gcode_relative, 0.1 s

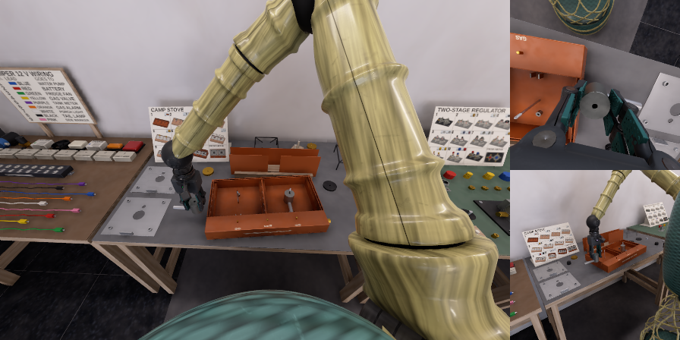R 610 56 129, 0 0 -100, 37 93 0, 40. Base. Head -18 43. Camera 130 -26 693, 70 -23 -68, -31 -95 0

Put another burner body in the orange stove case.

G91 G1 X3.1 Y-13.4 Z6.2 A0.3 B-0.1 C8.5 S30.7
